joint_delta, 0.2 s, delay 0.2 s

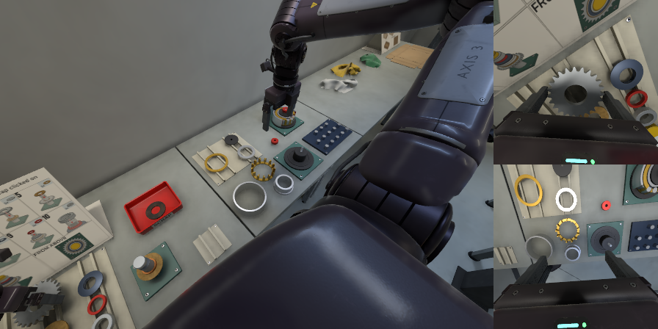R joints -12 125 2 103 -69 30 113, 417 -461 282, 0 0 -100, 0 -100 0, 110. L joints 96 56 -123 86 -62 5 83, 493 372 60, 0 0 -100, -61 -80 0, 104. Torso joints 829. Base. Camera 114 -49 673, 46 -41 -79, -66 -75 0

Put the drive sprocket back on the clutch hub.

R500501501499499502499500 L575511524655423482627490 T499 B500500500
